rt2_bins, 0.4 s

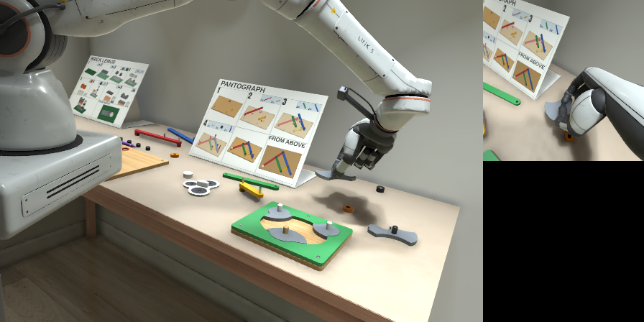R 473 -554 80, 9 37 -93, 99 -16 3, 0, tips 25 51 154, 26 79 156, 9 64 89, -14 61 79, -31 59 72. Base. Camera -452 -453 369, 94 15 -30, 19 -98 9

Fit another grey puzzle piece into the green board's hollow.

0 82 144 128 128 129 185 255 128 128 128 128 128 128 128 128 128 128 128 128 128 128 128 128 128 128
